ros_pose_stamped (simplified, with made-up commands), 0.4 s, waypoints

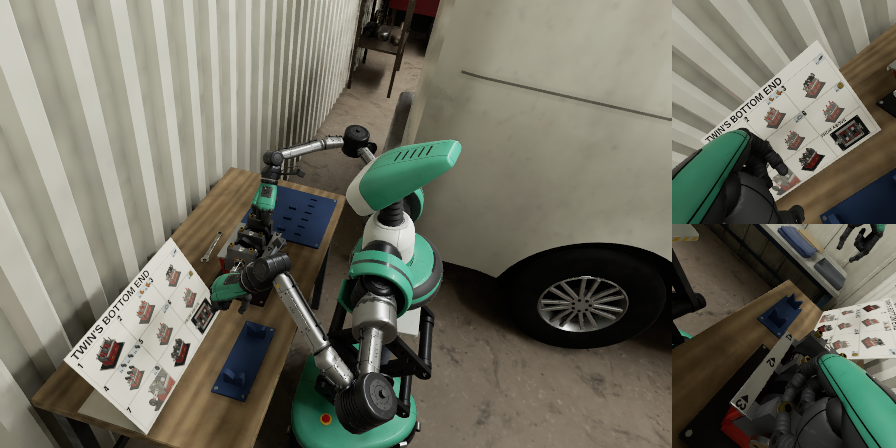R 450 -117 174, 0 -2 -100, -13 99 -2, 0, tips 17 35 105, 19 57 107, 7 43 70, -10 40 62, -21 39 56. L 381 340 281, -1 1 -100, -100 1 1, 22, tips 15 -21 124, 15 -72 125, 6 -43 74, -10 -40 66, -21 -39 60. Base. Camera 96 935 1112, 9 -77 -63, -96 -23 14
right_pose: {position: {x: 0.4498, y: -0.1171, z: 0.1741}, orientation: {x: 0.063, y: -0.998, z: 0.009, w: 0.001}}
right_gripper: {position: 0.0000}
right_thumb: {thumb_x: 0.0173, thumb_y: 0.0352, thumb_z: 0.1052}
right_index: {index_x: 0.0190, index_y: 0.0570, index_z: 0.1067}
right_middle: {middle_x: 0.0065, middle_y: 0.0433, middle_z: 0.0698}
right_ring: {ring_x: -0.0097, ring_y: 0.0405, ring_z: 0.0617}
right_little: {little_x: -0.0207, little_y: 0.0394, little_z: 0.0557}
left_pose: {position: {x: 0.3806, y: 0.3396, z: 0.2814}, orientation: {x: -0.703, y: 0.711, z: 0.004, w: 0.001}}
left_gripper: {position: 0.0222}
left_thumb: {thumb_x: 0.0154, thumb_y: -0.0207, thumb_z: 0.1238}
left_index: {index_x: 0.0153, index_y: -0.0725, index_z: 0.1252}
left_middle: {middle_x: 0.0062, middle_y: -0.0434, middle_z: 0.0741}
left_ring: {ring_x: -0.0100, ring_y: -0.0398, ring_z: 0.0660}
left_little: {little_x: -0.0213, little_y: -0.0388, little_z: 0.0598}
base: {forward: 0.0000, left: 0.0000, turn_left: 0.000}

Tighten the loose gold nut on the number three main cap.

right_pose: {position: {x: 0.4497, y: -0.1188, z: 0.1765}, orientation: {x: -0.317, y: -0.948, z: 0.004, w: -0.003}}
right_thumb: {thumb_x: 0.0200, thumb_y: 0.0501, thumb_z: 0.0976}
right_index: {index_x: 0.0216, index_y: 0.0421, index_z: 0.0987}
right_middle: {middle_x: 0.0066, middle_y: 0.0434, middle_z: 0.0657}
right_ring: {ring_x: -0.0096, ring_y: 0.0415, ring_z: 0.0572}
right_little: {little_x: -0.0206, little_y: 0.0399, little_z: 0.0528}
left_pose: {position: {x: 0.3806, y: 0.3398, z: 0.2816}, orientation: {x: -0.703, y: 0.711, z: 0.004, w: 0.001}}
left_thumb: {thumb_x: 0.0155, thumb_y: -0.0207, thumb_z: 0.1238}
left_index: {index_x: 0.0152, index_y: -0.0729, index_z: 0.1251}
left_middle: {middle_x: 0.0060, middle_y: -0.0436, middle_z: 0.0734}
left_ring: {ring_x: -0.0100, ring_y: -0.0397, ring_z: 0.0660}
left_little: {little_x: -0.0210, little_y: -0.0388, little_z: 0.0599}
base: {forward: -0.0001, left: 0.0000, turn_left: 0.000}
